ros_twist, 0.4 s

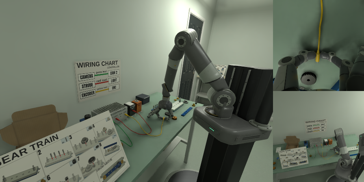R 245 -310 4, 5 6 -100, 87 -50 1, 10, tips 0 -19 158, 30 125 157, 0 14 160, -30 125 157. Base. Camera 703 565 563, -23 -92 -31, -97 23 3

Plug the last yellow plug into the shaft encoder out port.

twist: {linear: {x: 0.000, y: -0.001, z: 0.056}, angular: {x: 0.00, y: 0.00, z: 0.00}}
gripper: {position: 0.000}
thumb: {thumb_x: 0.000, thumb_y: 0.020, thumb_z: -0.011}
index: {index_x: 0.000, index_y: -0.018, index_z: 0.015}
middle: {middle_x: 0.000, middle_y: -0.031, middle_z: -0.020}
ring: {ring_x: 0.000, ring_y: -0.019, ring_z: 0.014}
cmd_vel: {linear: {x: 0.000, y: 0.000}, angular: {z: 0.000}}
